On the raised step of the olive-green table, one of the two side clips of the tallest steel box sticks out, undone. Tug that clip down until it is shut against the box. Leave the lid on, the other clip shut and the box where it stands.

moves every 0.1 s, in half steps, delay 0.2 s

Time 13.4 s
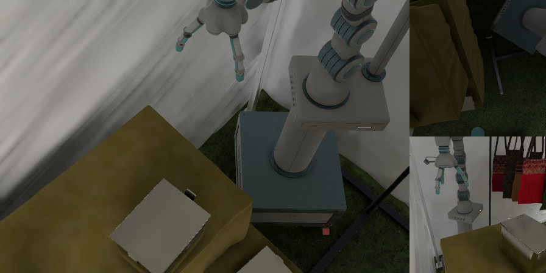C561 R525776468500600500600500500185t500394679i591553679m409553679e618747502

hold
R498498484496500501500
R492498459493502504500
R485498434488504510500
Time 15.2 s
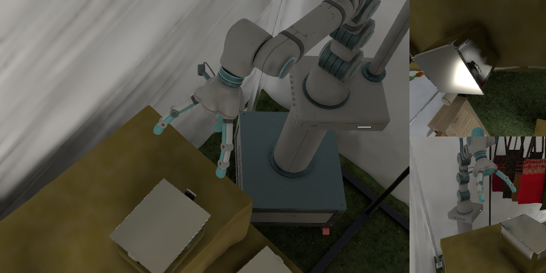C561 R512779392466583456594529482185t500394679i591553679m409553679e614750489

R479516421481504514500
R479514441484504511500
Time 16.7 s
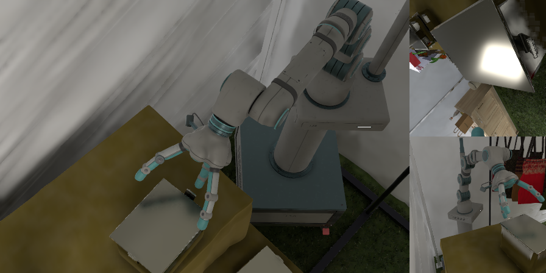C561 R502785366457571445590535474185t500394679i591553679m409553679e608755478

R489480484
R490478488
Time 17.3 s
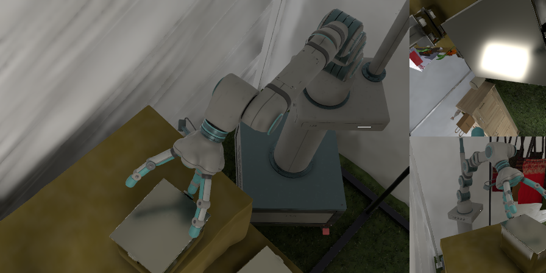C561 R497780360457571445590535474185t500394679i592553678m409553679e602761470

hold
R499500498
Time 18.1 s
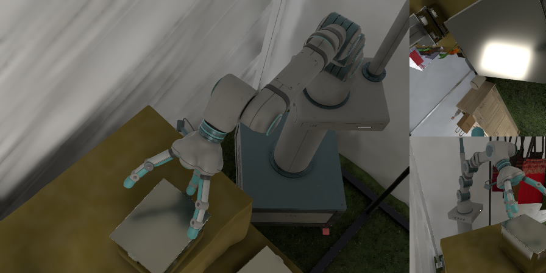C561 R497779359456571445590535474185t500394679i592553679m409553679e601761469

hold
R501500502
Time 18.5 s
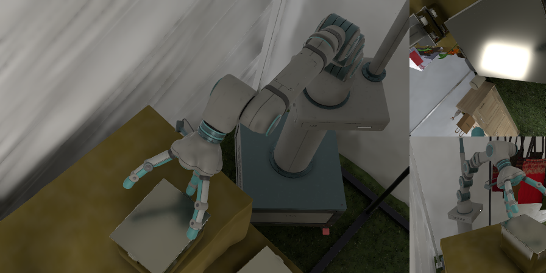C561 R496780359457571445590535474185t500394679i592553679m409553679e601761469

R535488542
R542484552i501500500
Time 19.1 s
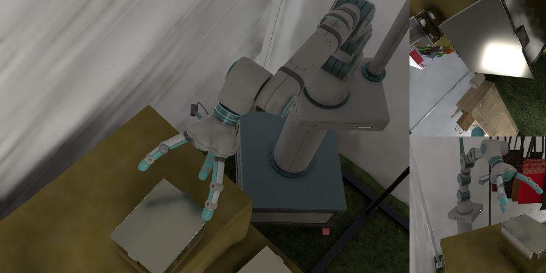C561 R507775373456570444590535474185t500394679i592553679m409553679e615751486

R515488516502500499500
hold
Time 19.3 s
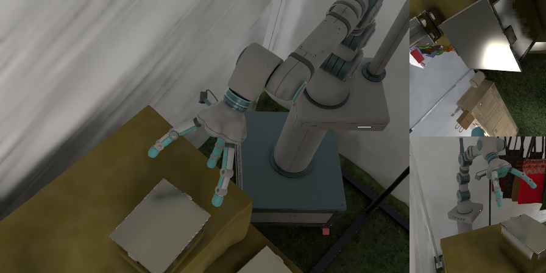C561 R511773377456570444590535474185t500394679i592553679m409553679e616750488

hold
hold
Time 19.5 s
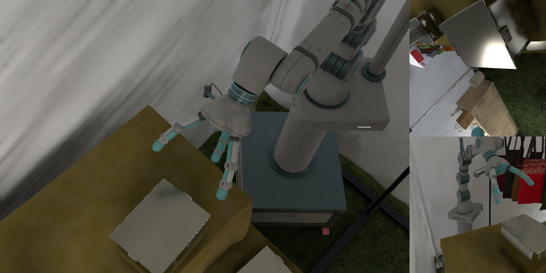C561 R512771379456570444590535474185t500394679i592553679m409553679e618749490

hold
hold
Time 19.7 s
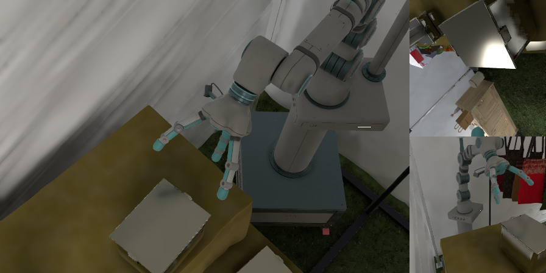C561 R512771379456571445590535474185t500394679i592553679m409553679e618749490

hold
hold
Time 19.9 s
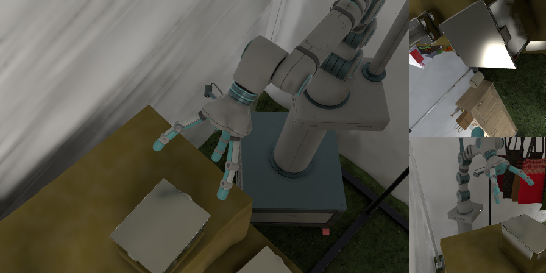C561 R512771379456571445590535474185t500394679i592553679m409553679e618749490

hold
hold
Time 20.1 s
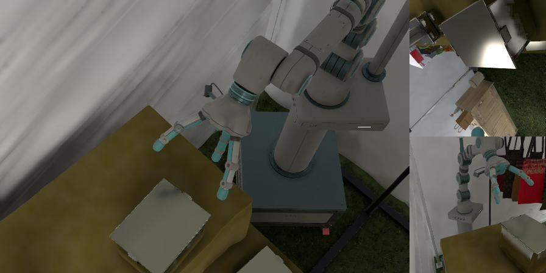C561 R512771379456571445590535474185t500394679i592553679m409553679e618749490

hold
hold
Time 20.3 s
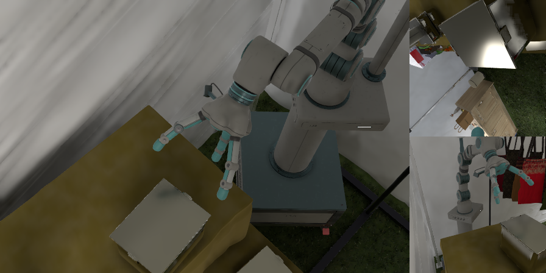C561 R512771379456571445590535474185t500394679i592553679m409553679e618749490

hold
hold
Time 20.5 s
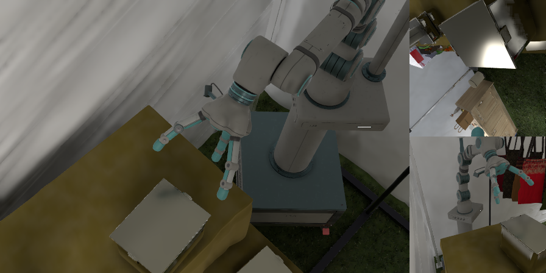C561 R512771379456571445590535474185t500394679i592553679m409553679e618749490

done
